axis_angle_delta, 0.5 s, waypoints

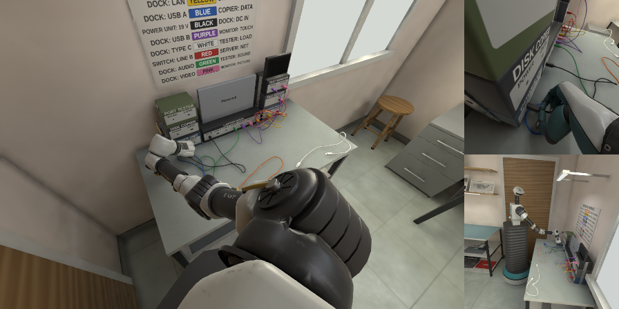R 568 -439 823, 42 -10 -90, -45 -89 -11, 0, tips 17 39 105, 19 52 107, 6 45 63, -10 42 56, -22 42 51. Base. Head -56 48. Camera 37 -67 1496, 36 -55 -75, -83 -56 1

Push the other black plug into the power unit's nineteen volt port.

position: 0.0 0.3 0.1; rotation: 0.71 0.70 -0.01 0.1; gripper: 0.7; thumb: 0.1 -0.8 0.2; index: -0.1 1.1 0.0; middle: 0.0 -0.1 1.1; ring: 0.0 -0.2 0.9; little: 0.1 -0.3 0.8
base: 0.1 0.0 0.0
